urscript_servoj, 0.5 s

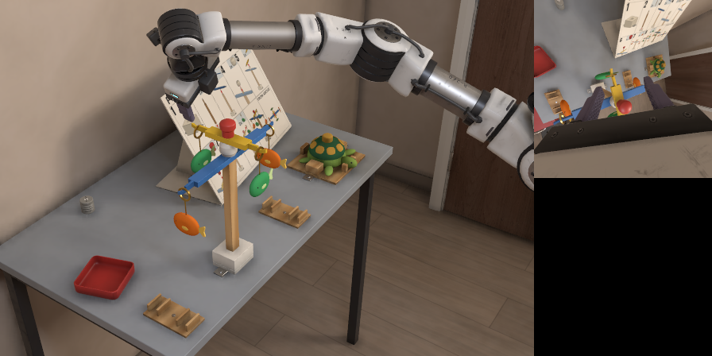R joints 9 113 -95 53 -101 113 42, 886 92 396, 17 -53 -83, -17 -85 50, 70. Torso joints 667. Base. Camera 284 1144 1040, 33 -75 -57, -92 -40 0
servoj([0.1524, 1.9752, -1.6606, 0.9202, -1.7633, 1.9690, 0.7352])
rq_move(92)
set_torso([0.667])
set_base([0.000, 0.000, 0.0000])

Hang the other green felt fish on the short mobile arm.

servoj([0.2229, 2.0364, -1.6242, 0.9856, -1.7257, 2.0084, 0.7250])
